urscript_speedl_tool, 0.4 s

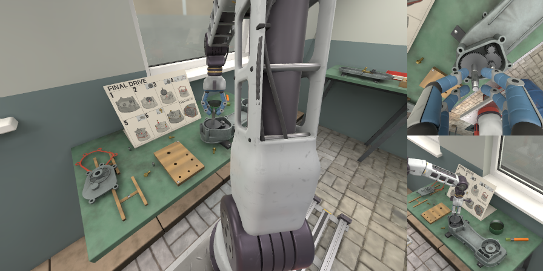R 46 322 558, 1 98 -17, 100 -3 -7, 21, tips 19 -18 146, 18 19 146, -18 19 146, -18 -19 146. Base. Head -39 40. Camera 489, 0 64 77, 100 0 0

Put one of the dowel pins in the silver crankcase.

speedl(in_tool([-0.043, -0.073, -0.109, 0.01, 0.00, 0.08]), a=5)
rq_move(211)
set_thumb([0.000, 0.000, 0.000])
set_index([0.000, 0.000, 0.000])
set_middle([0.000, 0.003, 0.000])
set_ring([0.000, 0.000, 0.000])
set_base([0.000, 0.000, 0.000])
set_head([0.00, 0.00])
